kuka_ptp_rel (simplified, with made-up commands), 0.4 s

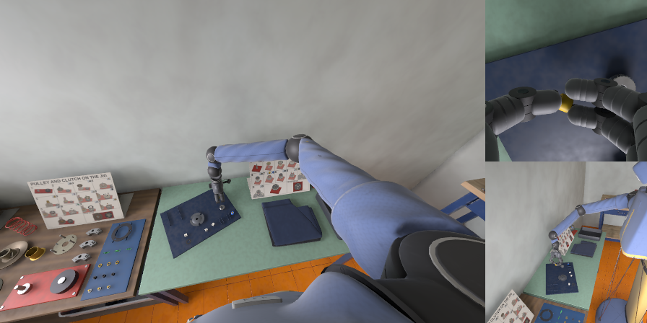R joints 67 22 -95 80 -73 -19 -31, 766 -58 819, 0 -1 -100, -100 4 0, 4, tips 0 -16 159, 15 8 158, -15 13 161. Torso joints 914. Base. Camera 138 -29 1734, 69 -21 -69, -29 -96 0

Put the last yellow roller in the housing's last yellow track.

PTP_REL {A1 0.37, A2 0.72, A3 0.26, A4 1.29, A5 -0.63, A6 0.05, A7 0.60}
GRIP(0.0)
